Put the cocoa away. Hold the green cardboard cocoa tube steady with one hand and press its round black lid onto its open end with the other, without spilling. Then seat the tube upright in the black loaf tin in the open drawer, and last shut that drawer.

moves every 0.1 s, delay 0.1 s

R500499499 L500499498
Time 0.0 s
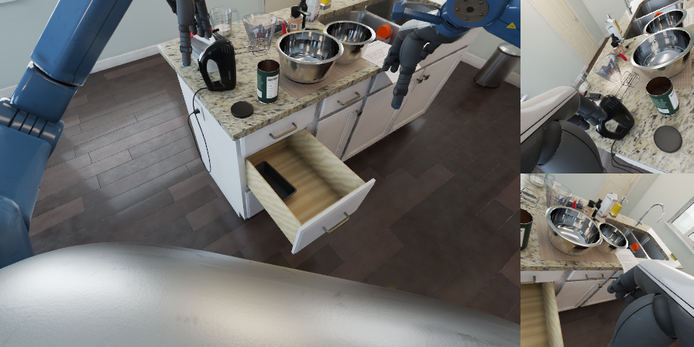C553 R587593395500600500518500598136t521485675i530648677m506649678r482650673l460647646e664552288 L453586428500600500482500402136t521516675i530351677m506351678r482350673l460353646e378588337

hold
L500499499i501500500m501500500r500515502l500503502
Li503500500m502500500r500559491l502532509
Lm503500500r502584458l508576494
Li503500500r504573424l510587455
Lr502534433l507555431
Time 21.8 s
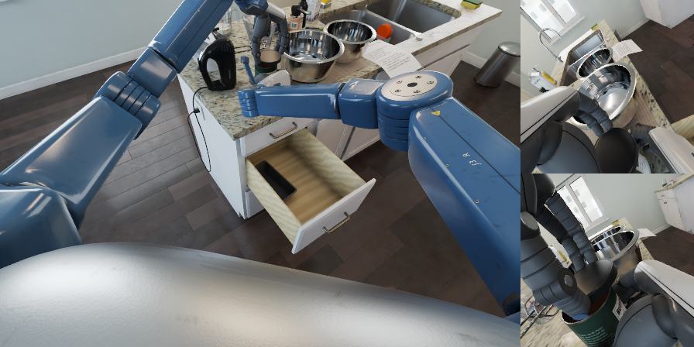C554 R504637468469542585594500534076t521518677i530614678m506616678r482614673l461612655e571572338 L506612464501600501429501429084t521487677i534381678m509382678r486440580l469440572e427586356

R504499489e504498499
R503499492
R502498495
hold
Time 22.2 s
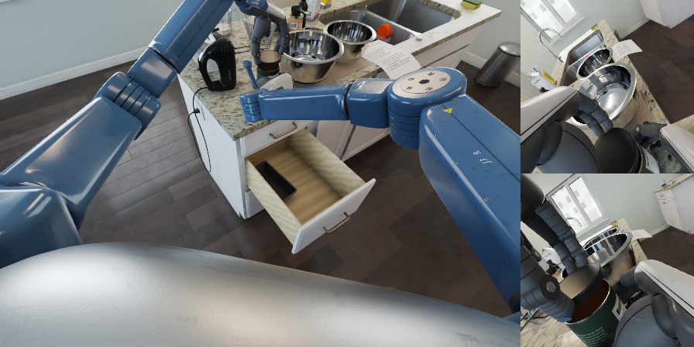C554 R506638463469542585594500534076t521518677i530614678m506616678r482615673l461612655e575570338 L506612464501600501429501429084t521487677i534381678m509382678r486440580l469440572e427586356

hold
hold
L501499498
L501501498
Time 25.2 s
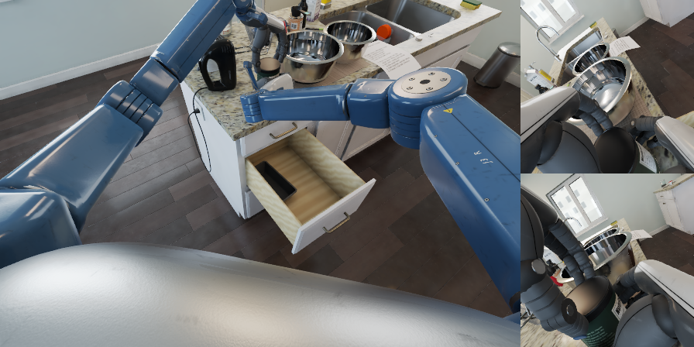C553 R506638463469542585594500534076t521518677i530614678m505616678r482614673l461612655e575570338 L506620464501600501429501429084t521487677i534381678m509382677r486439579l469440572e427590355

L501506498t502483499i499509500m500507499r500500502l501501502
L501508498t503471497i499514499m500512498r500501502
L500510498t503463495i499518498m500516497r500500501l501501501
L500510498l500500499
L501511498r500499498
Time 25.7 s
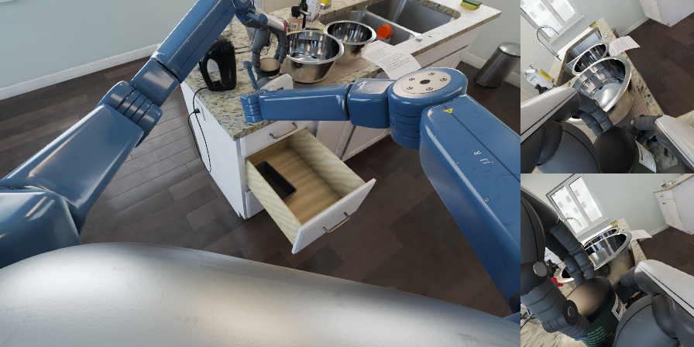C553 R506638464469542585594500534076t521518677i530614678m505616678r482615673l461612655e575570338 L505620464500600501429501429082t521486676i534382678m509383677r486440581l469441574e427590355

L501512498l500499499
L501513498t503464495
hold
hold
L500513498
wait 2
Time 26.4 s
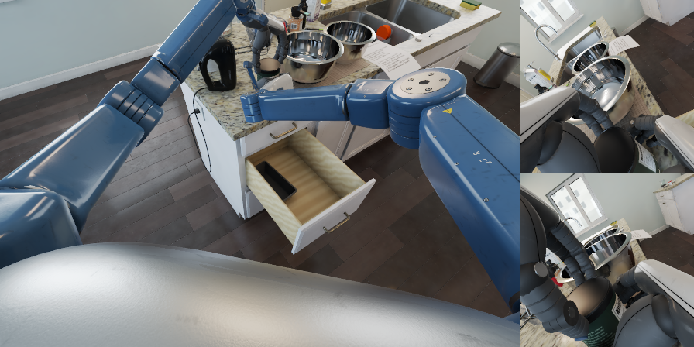C553 R506638464469542585594500534076t521518677i530614678m505617678r482615673l461612655e575571339 L506620464500600500430500429082t520487676i534383678m509383677r486439580l469440572e427590355

L501514498
hold
L500513498
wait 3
Rt501508500i500496500m500496500r500499500 L501505498t501481499i499508500m500507500
Rt500499500i500499500m500499500r500499500 L501499499500501500500t501500500i500501500m500501500
Ri500501500m500501500r500501500l500501500 L501498499t500501500i500499500m500499500
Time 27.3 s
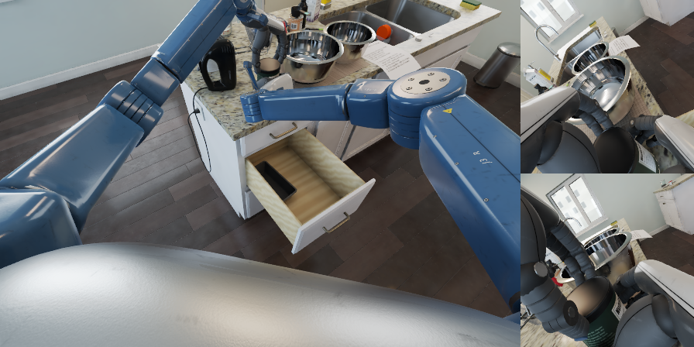C553 R506638464469542585594500534077t521517677i530614678m505617678r482615673l461612655e575571338 L506620464500600500429500429083t520487676i534383678m509383677r486439580l469440572e427590355

R501498497
R503498491t500501500i500501500m500501500r500502500l500502500 L500502497t500499500i500499500m500499500
R507498482t501500500i500501500m500501500r500502500l500502500 L500505498t500499500i500499500m500499500
R512497468t500496500i500505500m500505500r500505500l500506500e520491499 L500509498t500503500i500495500m500495500r500500501l500500501
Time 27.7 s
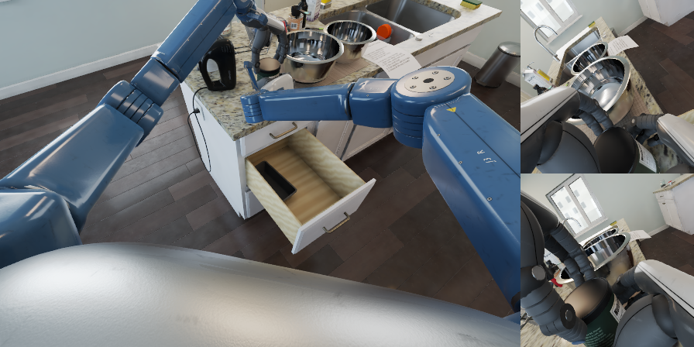C554 R507637461469542585594500534081t521515677i530617678m505618678r482616673l461614655e577570338 L506621463500600500429500430087t521490676i534381678m509382677r486439580l469440572e427590354

R516496457t500491500i500509500m500509500r500509500l500512500e527486498 L501510498t501498500i499502500m500500501r500504514l502504512
R517500454497498500500t500489500i500512500m500511500r500511500l501510500 L502511498500500500500i499507500m500505501
R518506458494496499500t500489500i500511500m500510500r500511500l501509498 L501509498t501498500i499512500m500511501l501503510
R518513465489493498500t500492500i500508500m500508500r500509500l500510496 Li500511500m500511500
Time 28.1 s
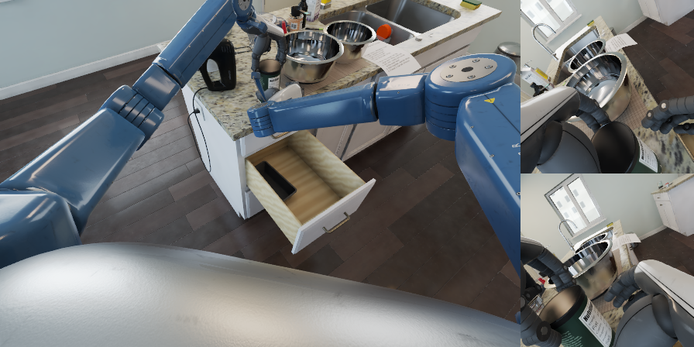C553 R513637444468544584594500535101t521506677i530628678m505628678r482626673l461626655e589564337 L506626464500600500429500430084t521489676i534384678m509383678r486443592l470445583e427592354

R517517470485490498500m500504500 L500500499t501489500i500502500m500501500r500500499l500500499
R517520473484489497500t500498500i500501500m500501500l499505498 Lt501478499i499505500m500502499r500500496l501500496
R518521472483489497500 Lt501470498i499509499m500504498l501499496
R518521472483488497500l500501500 Lt501475498i499512499r500500496l501499496
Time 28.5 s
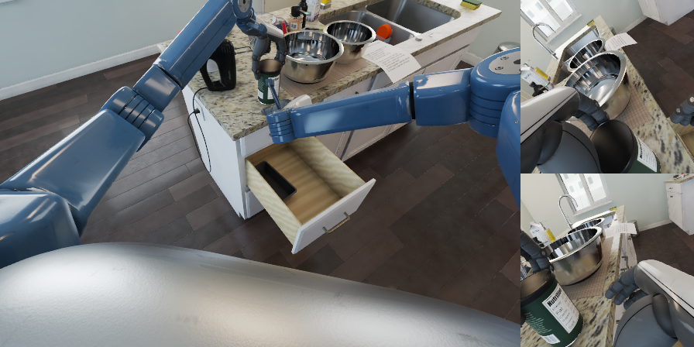C553 R520646431461561569588504546113t521500677i530633678m505634678r482633673l461635652e603559334 L505626464500600500429500430076t521484676i534385678m509389677r486443591l470445582e427593354

R518522472482488497500l500501500 L501499499t502474497i499518498m500510498r500500496l501499496
R519522472482489497500l500500501e521485491 L501494499i498518498m500510498r500500496
R519520472483488497500l500499500e520484491 L501487498500499500500r500499496l500499497
R521520469486486497500e524488488 L503478490501497500500r500499496l500499497
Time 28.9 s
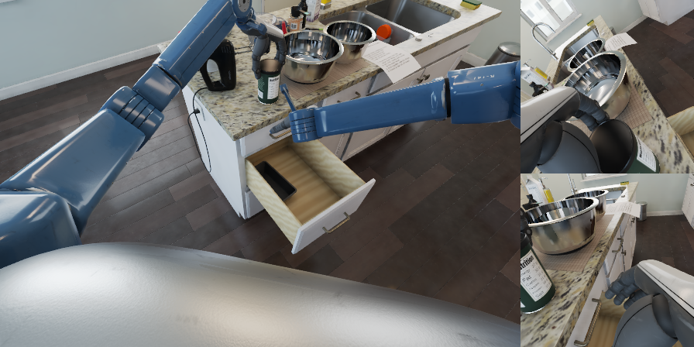C554 R527656419455577545580513558112t521500677i530633678m505634678r482633673l461634652e615553329 L505626464500600500429500430074t521483676i534385678m509390677r486443586l470443578e427593354

R524521465489484498500 L506475478501495500500
R526521463491482499500 L511482462502491500500r499499496l500499497
R527521462492481499500e538509475 L514494450502488501500
R528521462493481499500e542515470 L515502444502486501500
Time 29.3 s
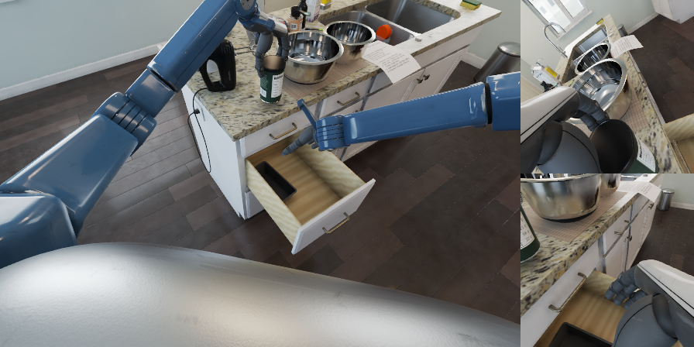C553 R536666404449583522565521573112t521500677i530633678m505634678r482633673l461635652e628549323 L508619453500600503437502423074t521483676i534385678m509390677r486442582l470442574e422595352

R529521462493481499500e541521467 L516503444501486501500r500498498l500499499
R530519463495481499500e539521465 L516504445501486501500
R531518463498481498500e535519465 L516506446501485501500
R531518461501482496500e533523462 L515515447501484502500t503474497r499498499
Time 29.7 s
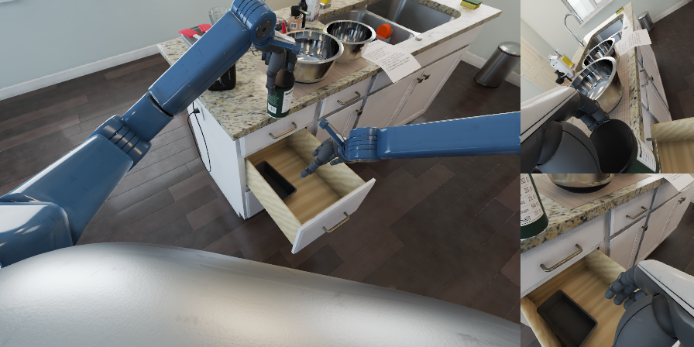C553 R548673388448586501544525586112t521500677i530633678m505634678r482633673l461635652e645555309 L515619431499600508455506411074t521483676i534385678m509390677r486440580l469441573e416606346

R531516462504482495500e532522459 L514521451501484502500
R532516461505482495500e530521457 L512533459500487502500
R532516462505482496500e528518456 L509544468499491502500
R532514463505483495500e525513457 L505550481499494502500
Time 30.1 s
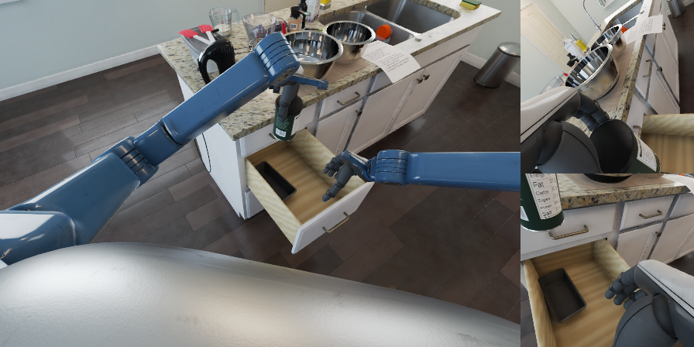C553 R562681372456590493520517596112t521500677i530633678m505633678r482633673l461635652e660564292 L520631413496599510475508404074t522483677i534385678m509390677r485439579l469441573e419617340

R531513465506483494500e521510459 L503553490500496501500
R528511467506484493500e517508463 L500554496500497501500
R525509470507485491500e514509465 L499555498500497500500
R523507472508486490500e512511465 L499555498501497500500
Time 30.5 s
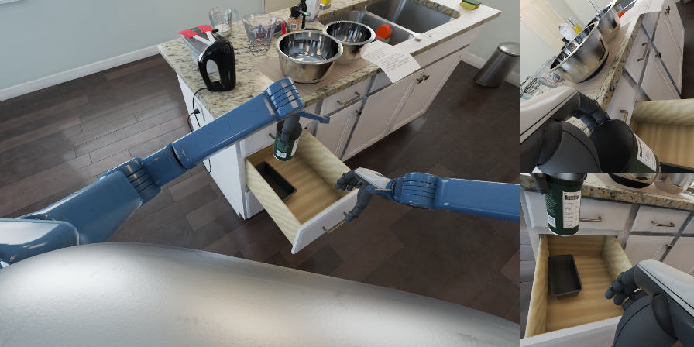C553 R576687358467594493497507600112t521500677i530633678m505634678r482633673l461635652e670569273 L522655409494599509481508402074t522483677i534385678m509390677r485439579l469441573e419627333

R523508472508486490500e511512463 L499554499501496500500
R523508471507486490500e510510463 L499554499501496500500
R524508471507486490500e509507463 L499553499501496500500
R523507472507487490500e507506465 L499549499502497500500
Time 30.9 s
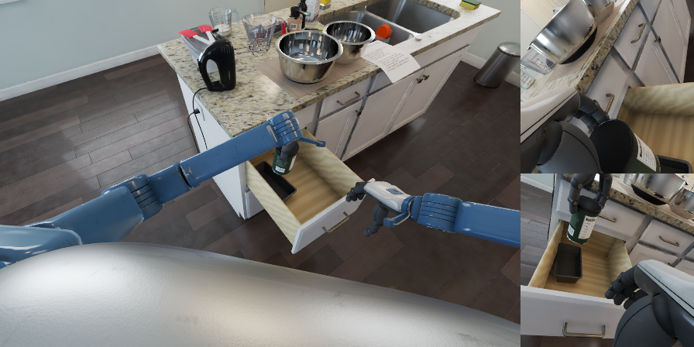C553 R587690348484599500476496597112t521500677i530633678m505634678r482633673l461635652e676574256 L522678409493599508486507401074t522483677i534385678m509390677r485439579l469441573e420634326

R521506475507488491500e506504467 L500541499502497499500
R515505480505490493500e503504476 L499529499
R510503487503494496500e501502487 L499517499
R504501494501497498500e501501494 L498506500
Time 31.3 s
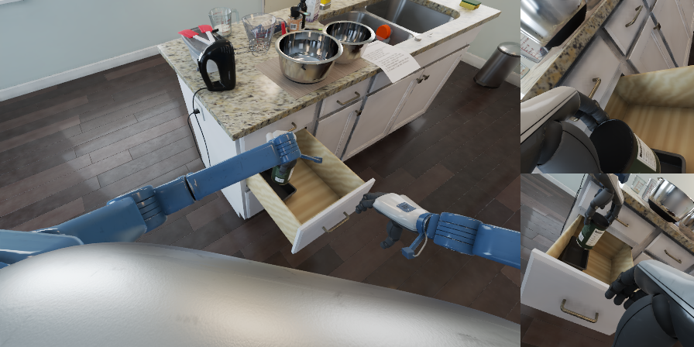C553 R596693339495600507460491591112t521500677i530633678m505634678r482633673l461635652e679575242 L521695409493599509490509401074t522483677i534385678m509390677r485439579l469441573e422639321

Re500501501 L499501500
hold
L499498499501499500500
hold
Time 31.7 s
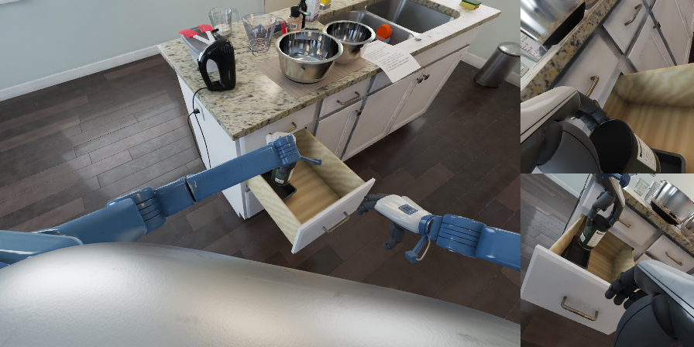C553 R597693338496600508458491590112t521500677i530633678m505634678r482633673l461635652e679575240 L522696409493599510490509401074t522483677i534385678m509390677r485439579l469441573e422640320

hold
hold
R499499499
R498500499
R497500500 L498498500
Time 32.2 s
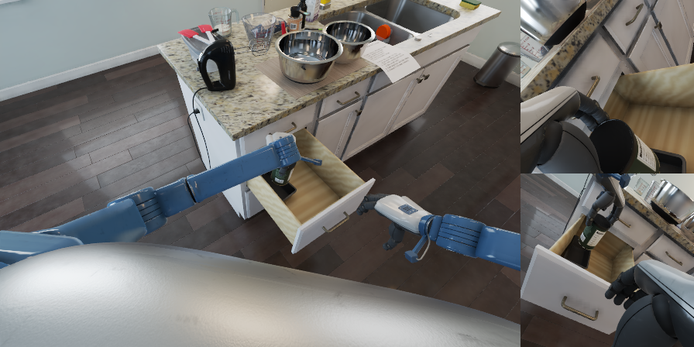C553 R597693338496600508458491590112t521500677i530633678m505634678r482633673l461635652e679575240 L522696409493599510490510401074t522483677i534385678m509390677r485439579l469441573e422640320

hold
L498498500
hold
R499499499
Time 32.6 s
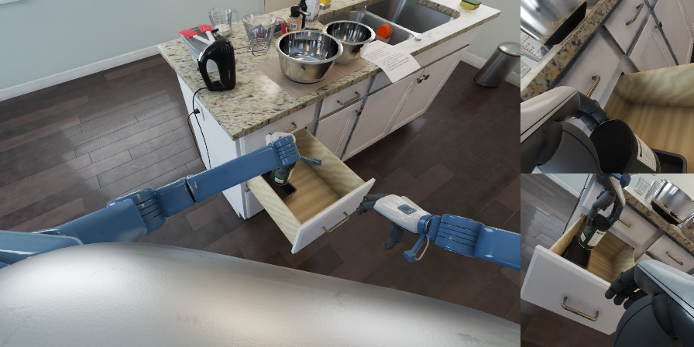C553 R597693339496600508458491591112t521500677i530633678m505634678r482633673l461635652e679576240 L521696409493599510490510401074t522483677i534385678m509390677r485439579l469441573e422640320

hold
L498502501499500499500
L496510504498500498500
L493520508496500497500
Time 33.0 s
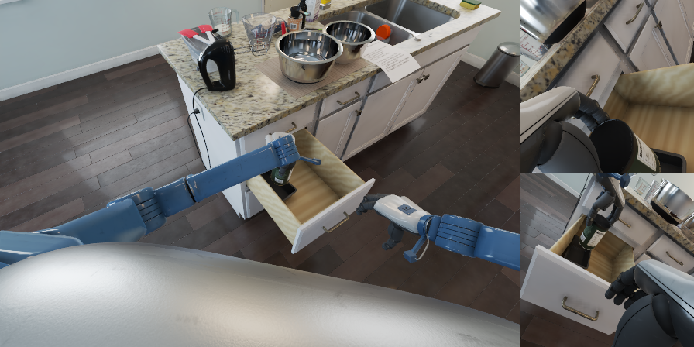C553 R597693339496600508458491591112t521500677i530633678m505634678r482633673l461635652e679576240 L521697410494599509490509401074t522483677i534385678m509390677r485439579l469441573e422640320

L490530512495500496500t501474497m500508499
L489536513495500496500
L491539511496500496500e505501499
L494539506498500497500e508502498
